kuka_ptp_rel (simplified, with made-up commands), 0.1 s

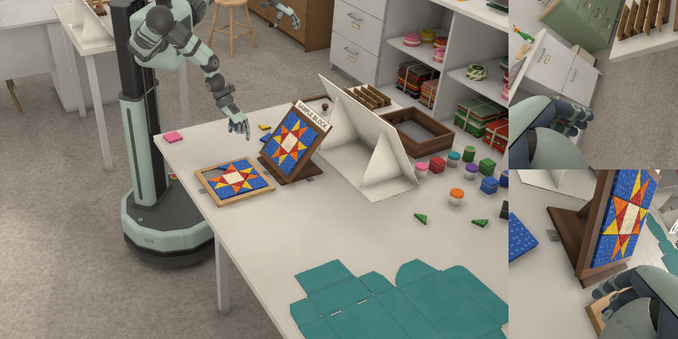R joints 142 37 11 122 34 21 -5, 485 -325 918, 1 1 -100, 93 -36 0, 48, tips 13 -2 104, 13 80 105, 6 36 63, -8 34 56. L joints 164 77 38 118 77 5 -45, 441 399 1050, -1 1 -100, -99 -17 1, 81, tips 13 10 103, 18 -89 104, 3 -89 105, -11 -90 102. Torso joints 722. Base. Camera 1079 -1881 1929, -27 77 -57, 94 33 0

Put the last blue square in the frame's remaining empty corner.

R: PTP_REL {A1 -2.61, A2 -3.40, A3 3.44, A4 -2.78, A5 1.70, A6 -1.58, A7 3.04}
R: GRIP(47.6)
L: PTP_REL {A1 0.08, A2 -0.01, A3 0.04, A4 0.03, A5 0.08, A6 -0.05, A7 0.04}
